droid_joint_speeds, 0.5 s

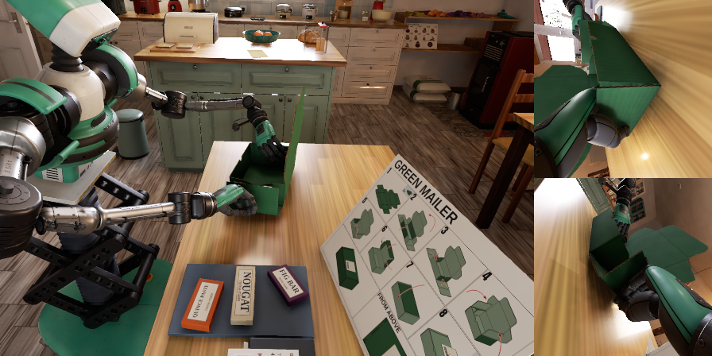R joints 100 70 -118 120 143 10 -92, 521 -132 830, 59 19 -78, 32 83 45, 0, tips 14 48 121, 22 48 124, 4 49 124, -12 52 122, -28 54 110. L joints 46 44 -31 89 88 -59 -100, 621 194 827, 65 -13 -75, 18 98 -1, 4, tips 13 -40 123, 21 -58 123, 5 -59 124, -13 -60 121, -27 -60 110. Torso joints 190. Base. Camera 570 -871 1400, 1 85 -52, 100 0 3

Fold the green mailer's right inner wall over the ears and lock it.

[0.45, -0.07, -0.33, 0.10, 0.31, 0.06, -0.12, 0.49, -0.004, -0.074, 0.010, 0.001, 0.074, 0.005, -0.001, 0.064, 0.000, 0.001, 0.042, -0.003, 0.001, 0.043, -0.001, 0.01, 0.00, 0.00, -0.01, 0.00, 0.00, 0.00, 1.00, 0.000, 0.000, 0.000, 0.000, 0.000, 0.000, 0.000, 0.000, 0.000, 0.000, 0.000, 0.000, 0.000, 0.000, 0.000, -0.001, 0.000, 0.000, -0.002]
